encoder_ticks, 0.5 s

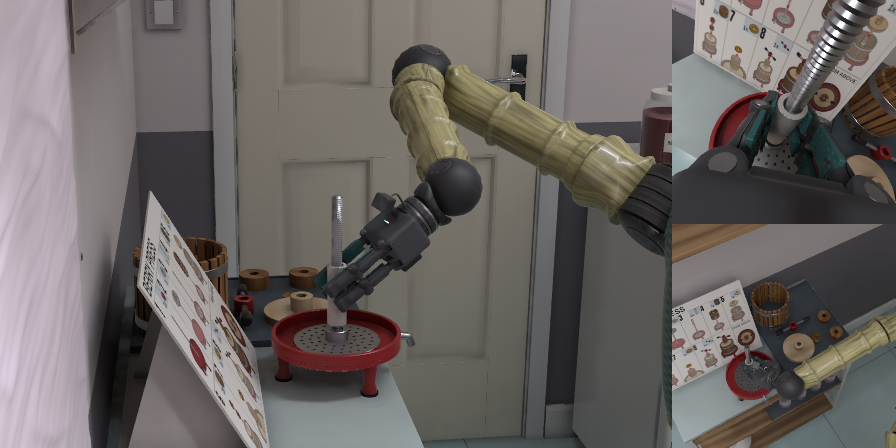R joints 133 61 55 139 48 68 89, 669 -232 139, 82 -1 -57, -1 -100 1, 26. Torso joints 422. Camera 1325 1150 685, -41 -87 -28, -90 43 1
3559,2741,2670,3634,2597,2819,3063,26,422

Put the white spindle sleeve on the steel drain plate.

3551,2742,2665,3637,2582,2818,3072,54,422
